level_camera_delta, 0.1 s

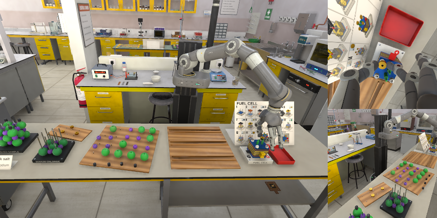R 606 645 843, 0 100 0, 34 0 -94, 19, tips 0 -22 176, 30 97 176, 0 20 178, -30 95 177. Base. Camera 775, 2 49 87, 100 -3 0

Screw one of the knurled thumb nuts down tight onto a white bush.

R500502500500478500503t500498500i500500500m500502500r500501500 B500500500
